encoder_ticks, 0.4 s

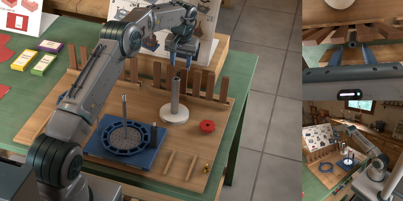R joints 4 63 -15 48 15 70 -16, 746 -120 124, 0 0 -100, 0 100 0, 46. Torso joints 545. Base. Camera -614 -482 1186, 71 25 -66, 33 -94 1
2095,2769,1876,2595,2215,2844,1862,46,545,0,0,2048

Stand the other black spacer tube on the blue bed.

2096,2800,1882,2606,2217,2801,1860,46,545,0,0,2048
